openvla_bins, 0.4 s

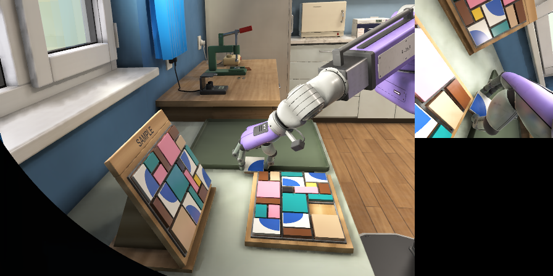R 123 70 978, 8 71 70, -99 -3 14, 47, tips 15 17 122, 24 79 123, 6 78 123, -8 29 68, -17 30 59. Base. Camera 1205, -4 -94 -33

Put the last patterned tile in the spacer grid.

127 113 123 128 128 128 88 128 128 128 128 128 128 128 128 128 128 128 126 128 129 128 128 128 128
